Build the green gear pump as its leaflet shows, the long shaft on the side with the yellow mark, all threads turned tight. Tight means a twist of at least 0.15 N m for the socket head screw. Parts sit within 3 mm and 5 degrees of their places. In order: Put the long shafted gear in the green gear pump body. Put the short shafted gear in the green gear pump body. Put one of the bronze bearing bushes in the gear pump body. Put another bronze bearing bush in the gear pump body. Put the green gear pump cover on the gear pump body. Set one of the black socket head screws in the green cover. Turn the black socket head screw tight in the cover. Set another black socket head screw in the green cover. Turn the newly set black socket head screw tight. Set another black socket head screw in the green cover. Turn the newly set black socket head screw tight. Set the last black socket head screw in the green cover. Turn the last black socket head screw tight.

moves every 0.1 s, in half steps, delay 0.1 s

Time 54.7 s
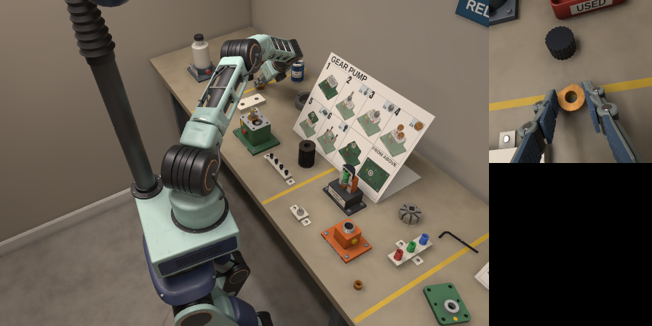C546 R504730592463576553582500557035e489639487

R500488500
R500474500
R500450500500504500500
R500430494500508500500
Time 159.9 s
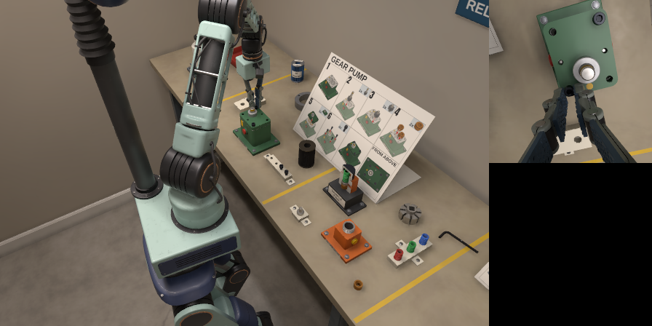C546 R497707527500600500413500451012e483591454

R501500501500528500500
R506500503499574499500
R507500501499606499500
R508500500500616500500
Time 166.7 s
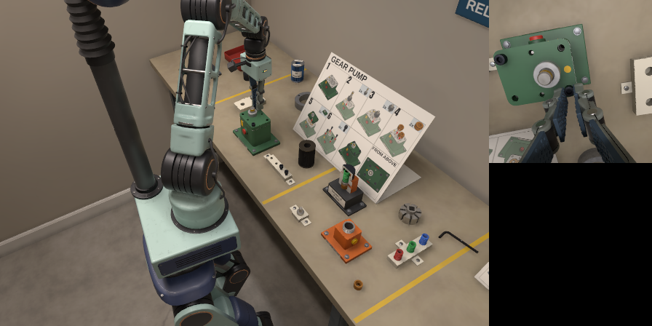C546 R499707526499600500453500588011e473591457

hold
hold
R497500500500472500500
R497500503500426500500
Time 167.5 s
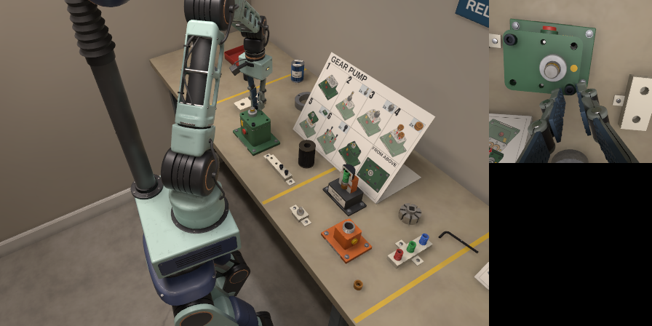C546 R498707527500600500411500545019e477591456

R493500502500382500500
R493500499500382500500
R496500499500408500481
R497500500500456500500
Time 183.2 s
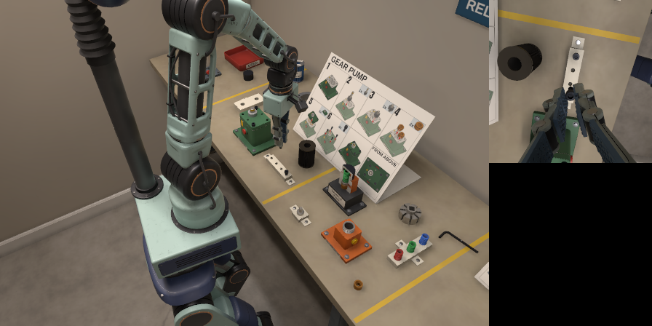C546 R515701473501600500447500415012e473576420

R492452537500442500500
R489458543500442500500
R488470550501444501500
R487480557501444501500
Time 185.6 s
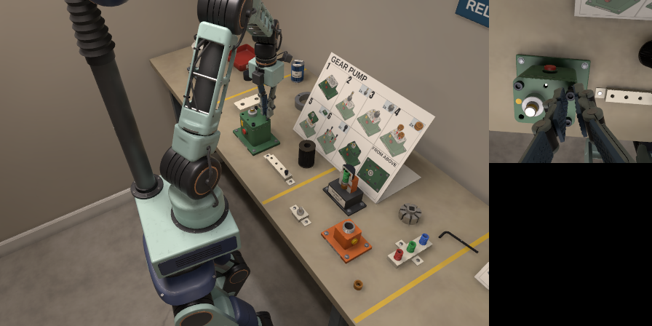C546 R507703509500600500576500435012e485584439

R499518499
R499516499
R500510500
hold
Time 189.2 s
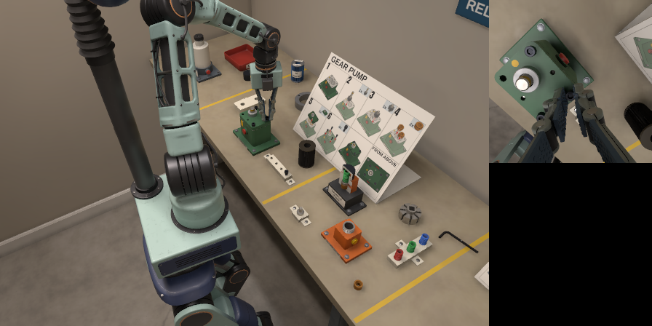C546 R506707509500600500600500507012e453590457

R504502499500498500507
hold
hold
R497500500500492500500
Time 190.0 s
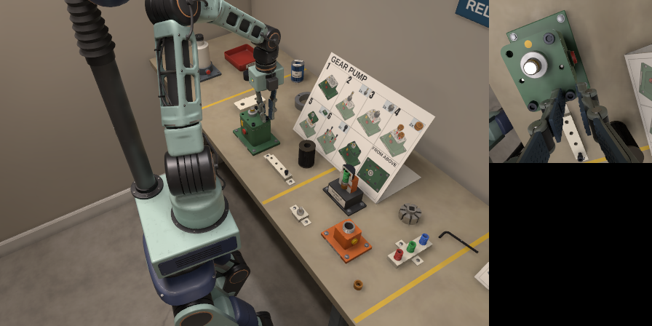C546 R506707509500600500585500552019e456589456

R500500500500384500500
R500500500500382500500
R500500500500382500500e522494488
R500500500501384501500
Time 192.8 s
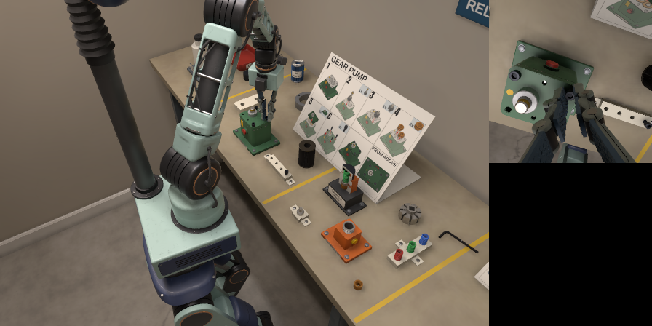C546 R506707509500600500590500456011e488586440

R501500501500550500500
R501500501500594500500
R501500501499614499500
R503500500499616499500
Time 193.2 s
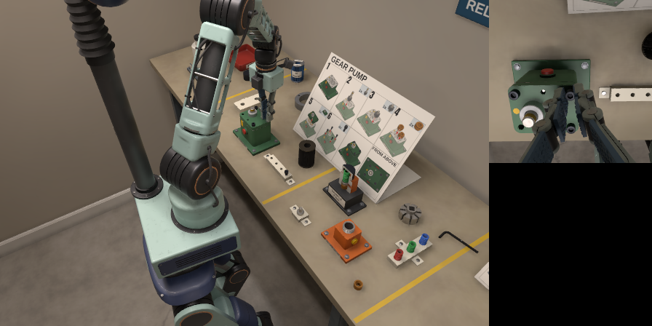C546 R506707509499600500560500420011e486585441

R503500500499616499500
R501500499499618499500e469498512
R501500499499620499500
R501500499499618499500
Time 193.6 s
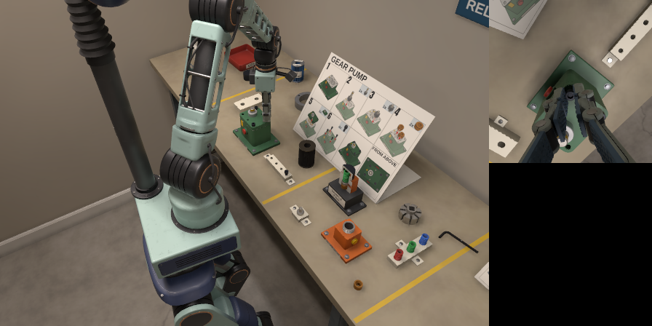C546 R506707509500600500466500406011e479585444

R501500499500616500500
R501500499499616501500
R501500499497618500500
R501500499497618500500
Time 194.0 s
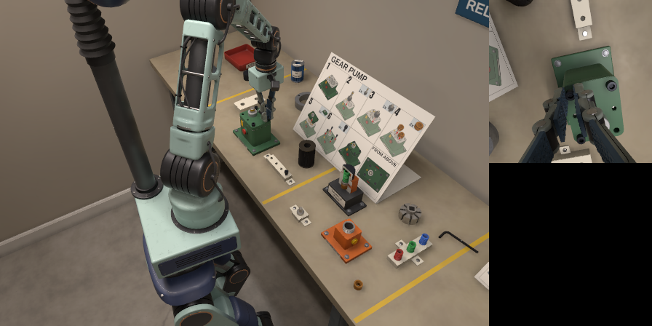C546 R506707509500600500405500467011e475585446

R500500497500616500500e473500513
R500500497500618500500
R500500497499618501500
R500500497499618501500
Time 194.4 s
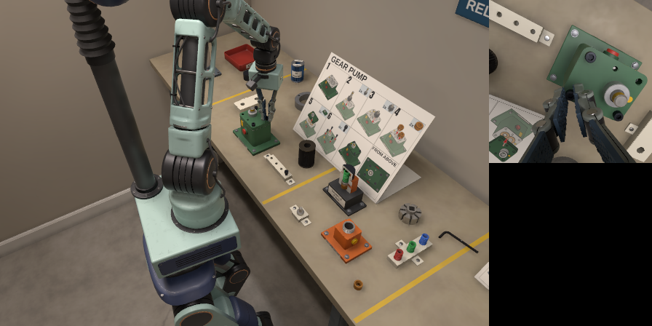C546 R506707509500600501415500552011e470585448

R500500497497618500500
R500500497497616500500
R499500499500616500500
R499500499500616500500e469506515
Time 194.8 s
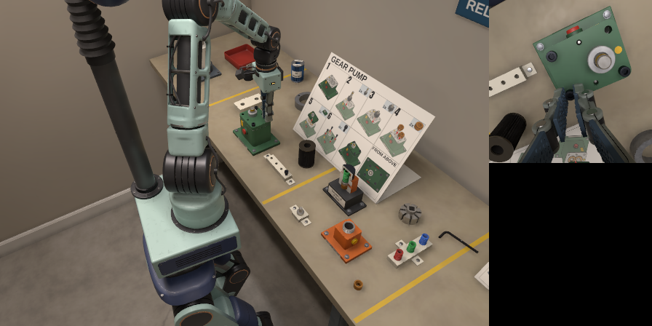C546 R506707509500600500475500597011e466586450

R499500499500618500500
R499500499499616499500
R499500499499618501500
R499500499499616501500
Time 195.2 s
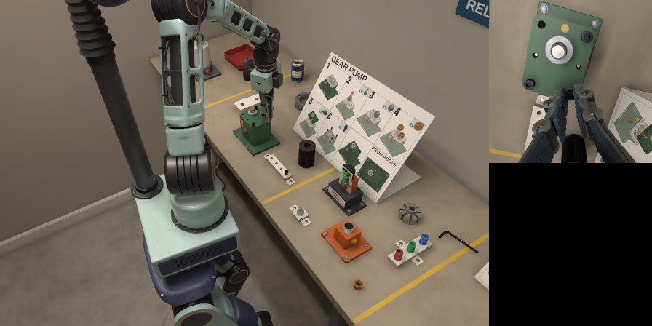C546 R506707509500600500560500580011e460587453

R499500499500616500500
R500500500499610499500e463516520
R500500500497568500500
hold
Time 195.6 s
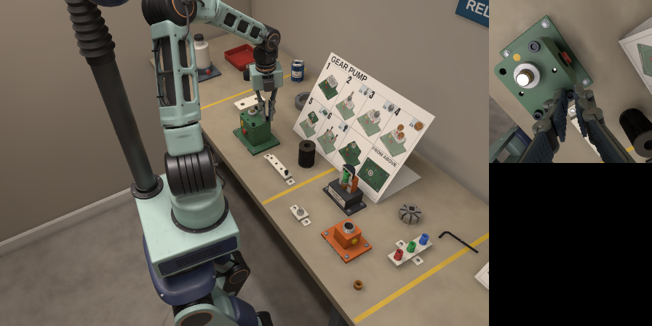C546 R506707509500600500600500508011e453590458

R500500500500502500500
hold
R500500500500500500510
R500500500500500500507
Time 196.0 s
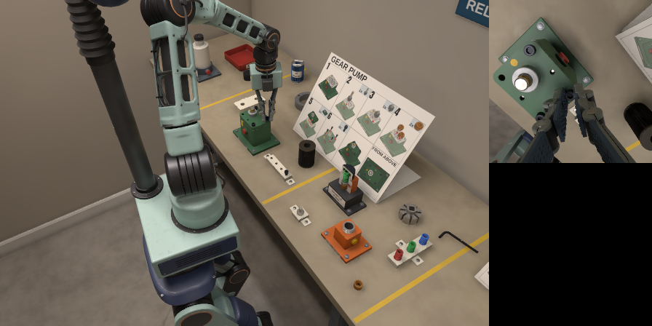C546 R506707509500600500600500507012e453590458

hold
hold
R500500500500492500500
R500500500500450500500
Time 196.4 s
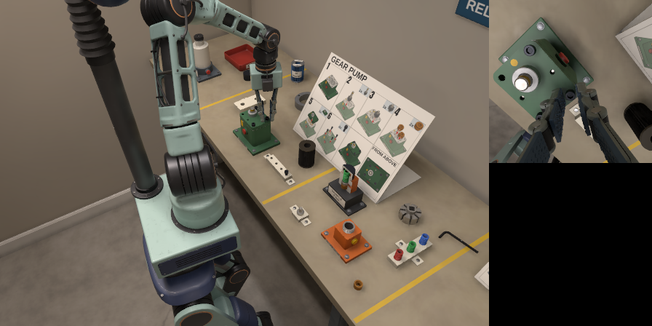C546 R506707509500600500600500509018e453590458

R500500500500406500500
R500500500501388501500
R500500500501386501500
R501500499500386500500
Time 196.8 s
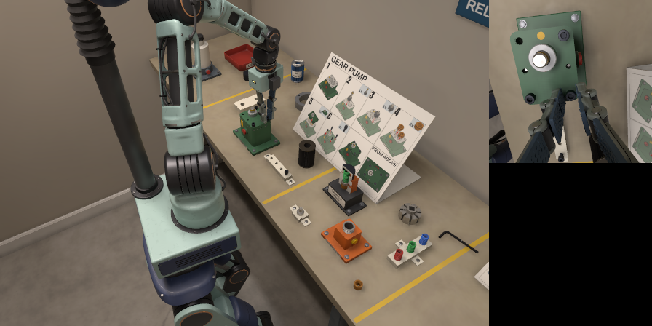C546 R506707509500600500564500577018e460587454

R500500500500384500500
R500500500500384500500e521494487
R500498500500382500500
R500500500501382501500
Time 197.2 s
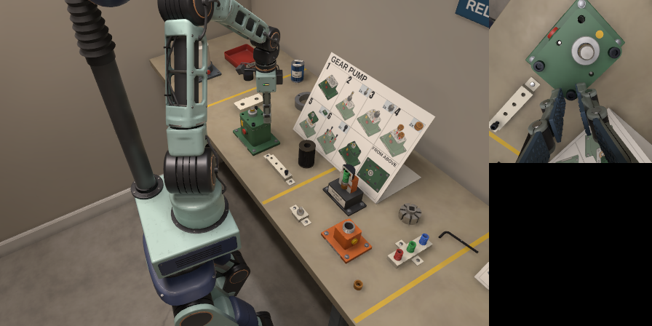C546 R506707509500600500481501598018e465586451

R501500501501384501500
R500500500500384500500
R500500500500384500500
R500500500500384500500e517498491
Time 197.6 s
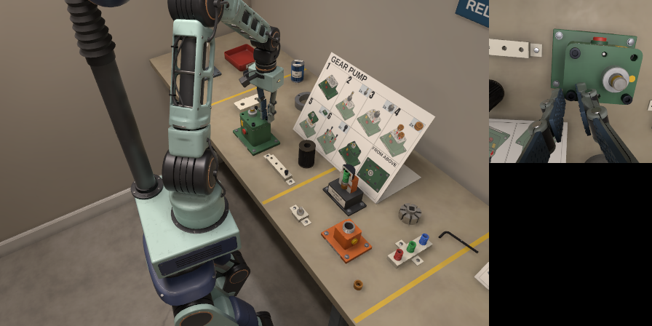C546 R506707509500600500418500557018e469585449

R500500500500382500500
R497500500500382500500
R500500500501384501500
R500500500501384501500
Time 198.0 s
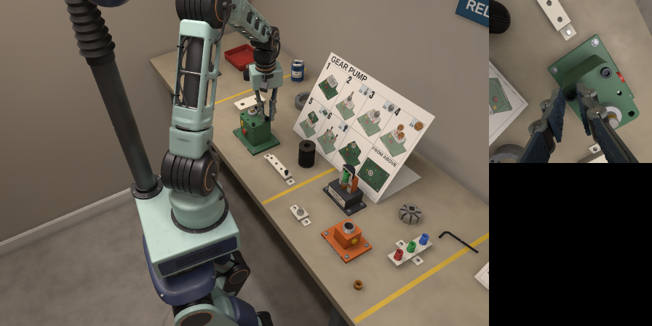C546 R506707509500600500404500471018e474585447

R500500500500384500500
R500500500500382500500
R501500501500384500500e515500493
R501500499500386500500
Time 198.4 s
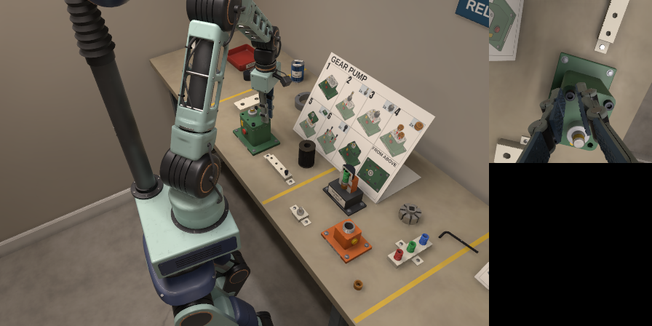C546 R507707509500600500471500404018e480585444

R499500499500382500500
R501500499501382501500
R500500500501384501500
R500500500501384499500
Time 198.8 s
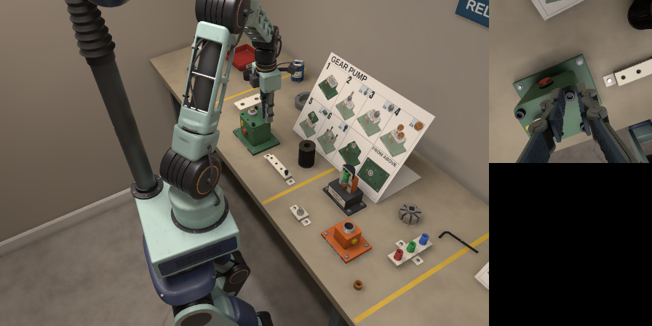C546 R507707509500600500547500412018e484585442

R500500500501392499481
R500500500500432500500e511502497
hold
hold
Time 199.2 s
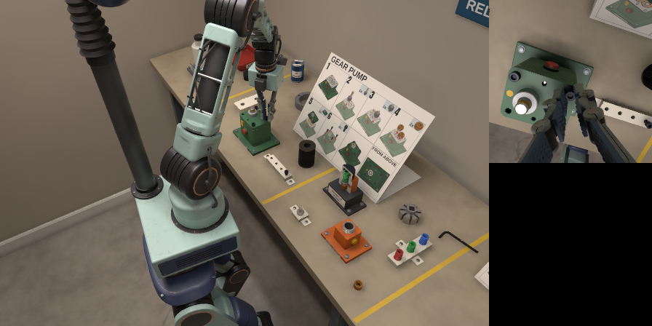C546 R506707509500600500590500457012e488586440

hold
hold
R501500499500508500500
R501500499500548500500
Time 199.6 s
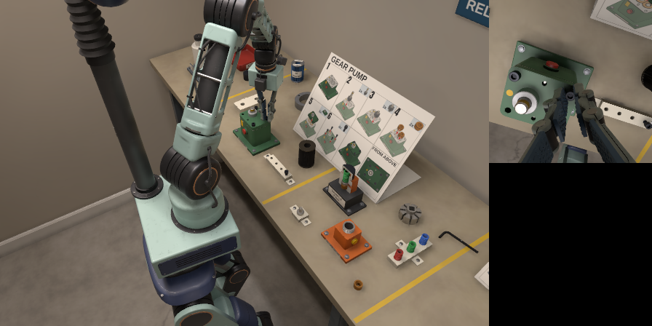C546 R506707509500600500590500456012e488586440

R501500499500594500500
R501500499500614500500
R501500499500616500500
R501500499500618500500
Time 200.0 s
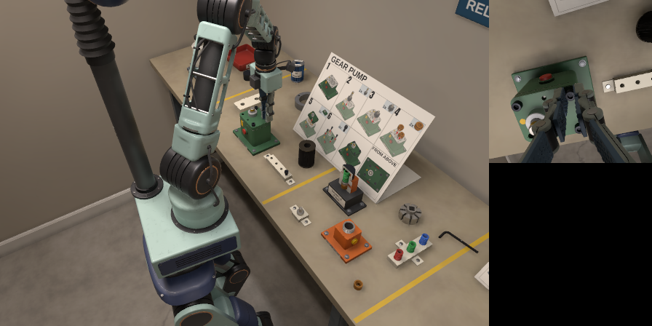C546 R506707509500600500542500409012e485585442

R501500499499618501500e472498514
R501500499499618501500
R501500499499618499500
R501500499499616499500
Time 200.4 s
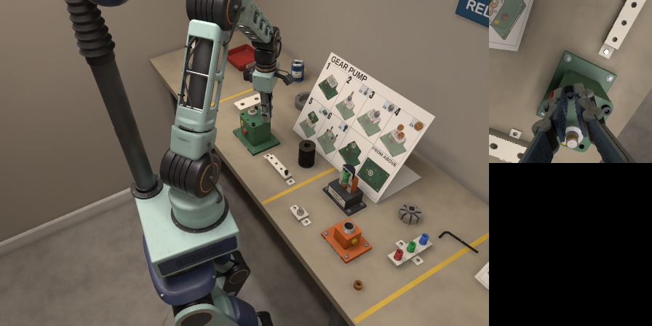C546 R506707509500600501446500416012e478584445

R501500499497616500500
R501500499499618501500
R501500499500616500500
R501500499499616499500
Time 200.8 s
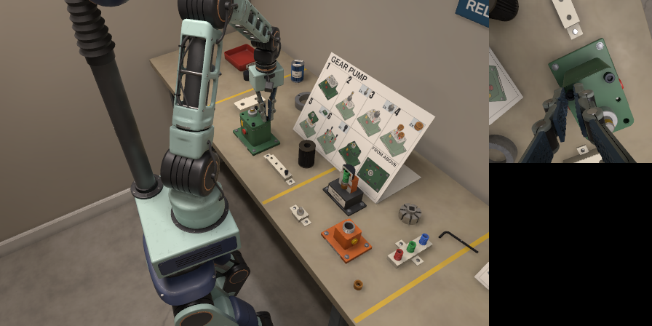C546 R506707509500600501402500478012e475585446

R500500497497616500500
R500500497499618501500e472504514
R500500497500618500500
R500500497499618499500
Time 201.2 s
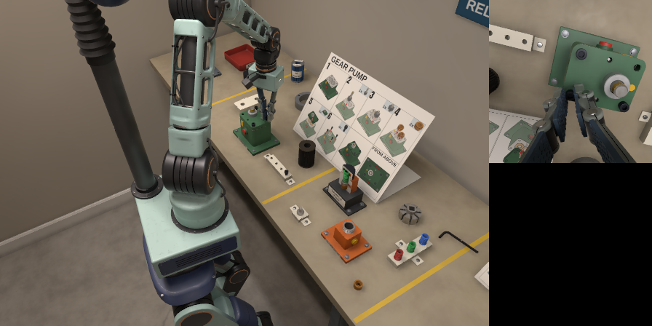C546 R506707509500600500421500561012e470585449

R500500497499616501500
R500500497499614501500
R499500499499616499500
R499500499499618499500
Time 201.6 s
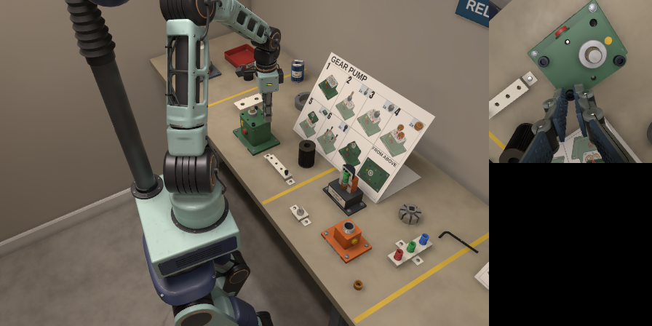C546 R506707509500600500497500600012e465586451

R499500499499618501500e468510519
R499500499499616501500
R499500499499618499500
R500500500499614499500
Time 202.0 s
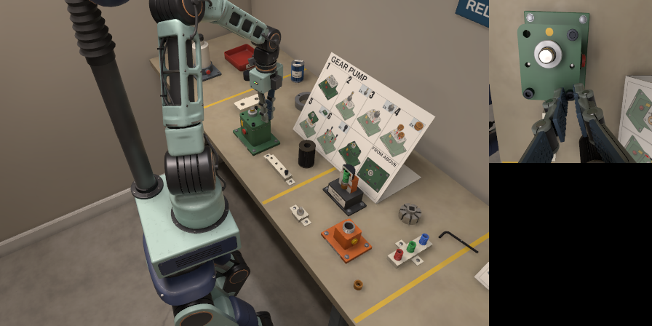C546 R506707509500600500583500556012e457588455

R500500500500608500500
R500500500500566500500
R500500500500524500500
hold
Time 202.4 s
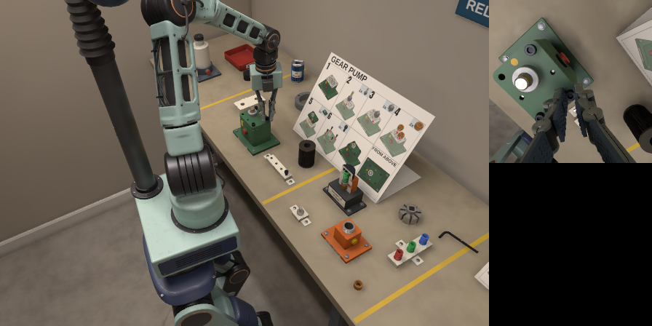C546 R506707509500600500600500507012e453590457

hold
R500500500500500500510
R500500500500500500507
hold
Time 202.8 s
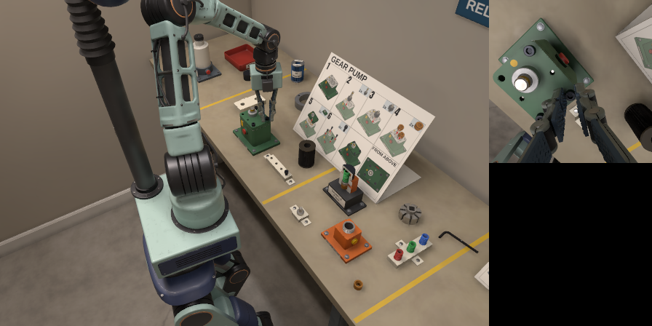C546 R506707509500600500600500507019e453590457

hold
R500500500500492500500
R500502500500450500500
R500502500500406500500
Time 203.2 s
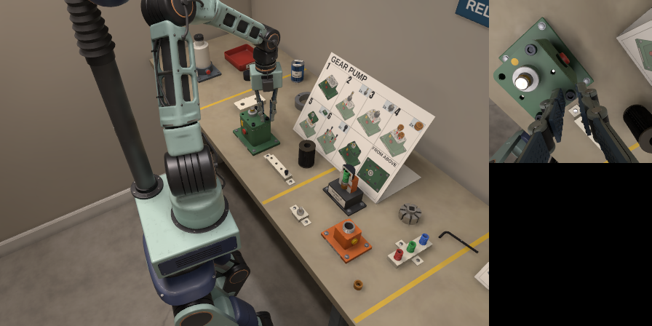C546 R506707509500600500597500523019e454589457

R501502499500388500500
R501500499500384500500e527490487
R501500499500384500500
R500500500500384500500
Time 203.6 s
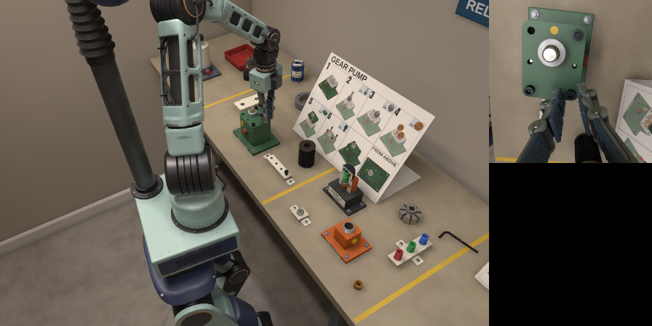C546 R506707509500600500555500584019e459587454

R500500500500384500500
R500500500501384501500
R500500500501382501500
R500500500500384500500
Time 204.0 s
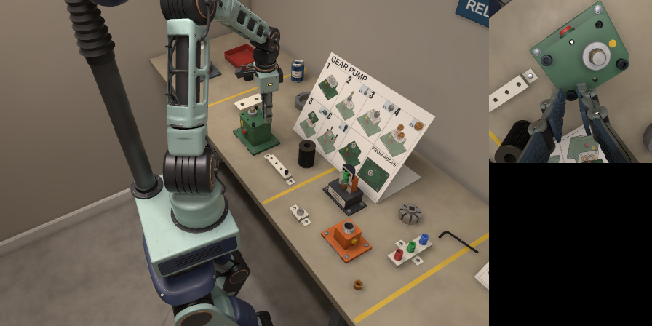C546 R506707509500600500470500596019e465586451

R499500501500382500500e518498490
R501500501500384500500
R501500501500384500500
R500500500500382500500
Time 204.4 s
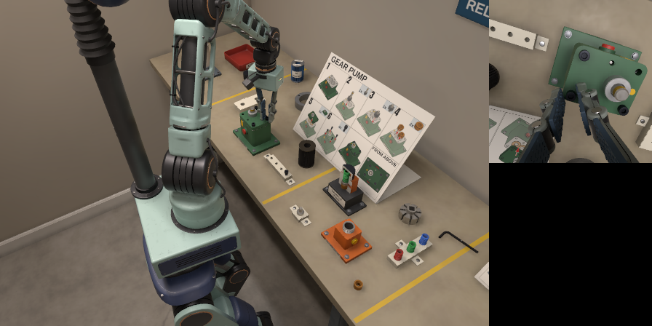C546 R506707509500600500407500537019e470585448

R500500500500384500500
R500500500501384501500
R500500500501384501500
R500500500500386500500e515500493
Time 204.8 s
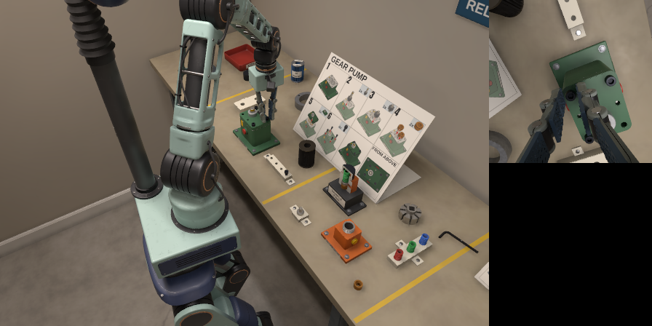C546 R506707509500600500413500451019e476585446

R500500500500384500500
R500500500500382500500
R501500499500384500500
R500500500500384500500
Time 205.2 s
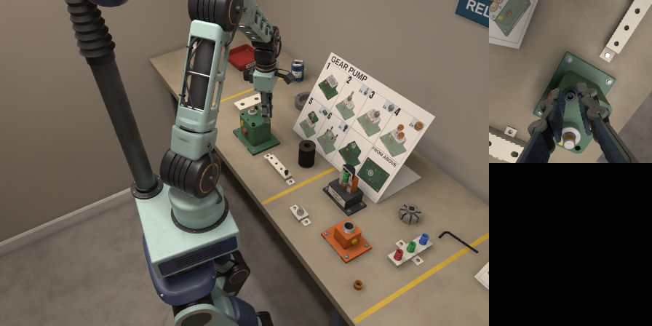C546 R507707509500600500482500402019e480585444

R500500500501382501500
R500500500501386501500e518502490
R500500500500386500500
R499500501501392499481
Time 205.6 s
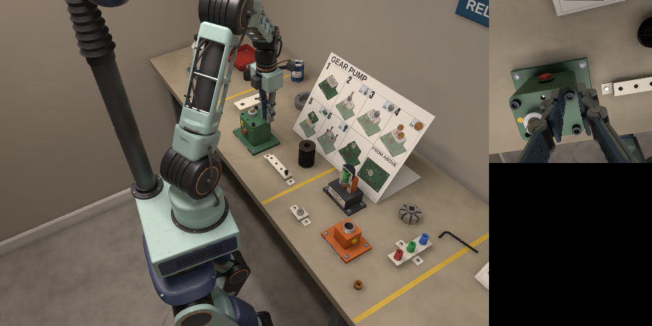C546 R507707509500600500565500424019e485585442

R500500500501434501500
R500500497500476500500
hold
R501500499500500500500
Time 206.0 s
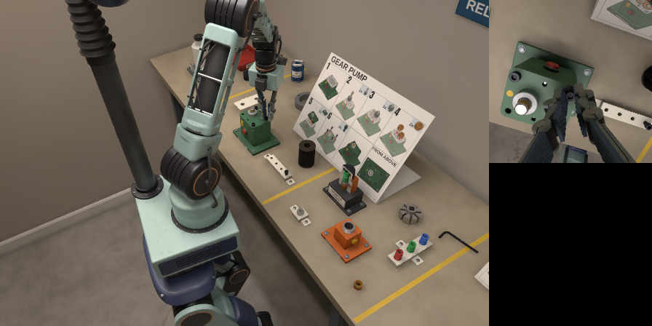C546 R506707509500600500590500457011e488586440

hold
R501500499500510500500
R501500499500550500500
R500500497499594501500
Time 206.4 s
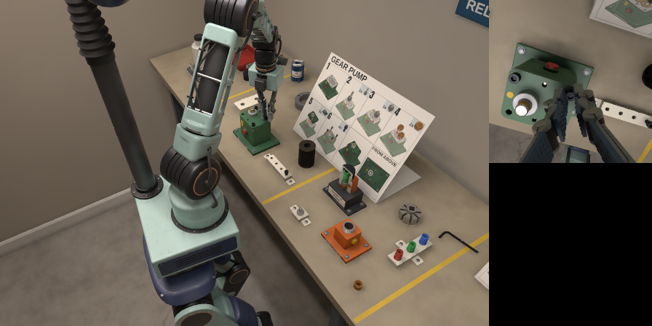C546 R506707509500600500587500450011e488586440

R500500497499614501500
R500500497499618499500
R499500499499618499500e470496513
R499500499499620501500
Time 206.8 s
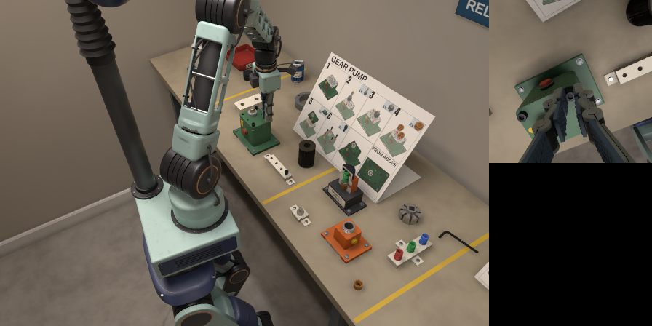C546 R507707509500600500521500402011e484585442

R500500500499618501500
R500500500497616500500
R500500500499616499500
R500500500500618500500
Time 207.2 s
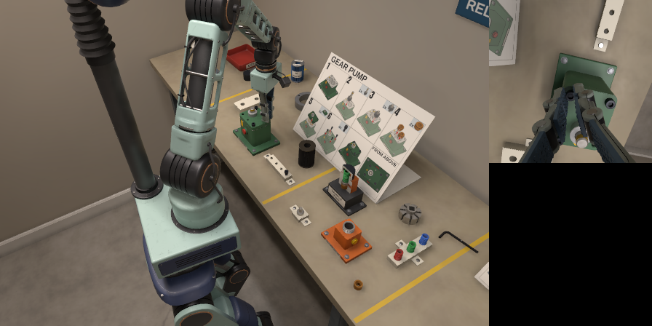C546 R506707509500600500437500423011e479585444

R500500500500616500500e473500513
R500500500500618500500
R500500500500618500500
R500500500499616501500
